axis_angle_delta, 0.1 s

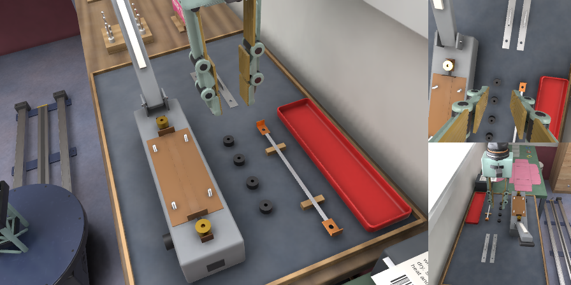R 693 -382 913, 0 1 -100, 100 1 0, 42. Camera 562 -781 1245, 16 67 -72, 94 -34 -11

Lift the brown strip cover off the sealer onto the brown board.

position: -0.1 -5.5 -0.1; rotation: -0.99 -0.15 -0.08 1.0
